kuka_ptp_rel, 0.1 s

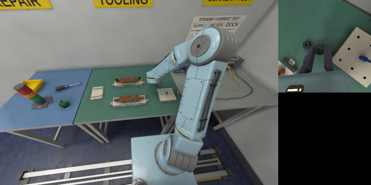R joints 22 28 36 126 -107 53 -63, 543 -43 57, 47 -45 -76, -70 -71 -1, 25. Torso joints 351. Base. Camera 17 177 584, 64 -6 -77, -10 -100 0

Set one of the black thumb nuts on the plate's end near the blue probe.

PTP_REL {A1 -0.26, A2 -2.27, A3 1.26, A4 2.38, A5 0.36, A6 -1.02, A7 1.11}
GRIP(15.2)
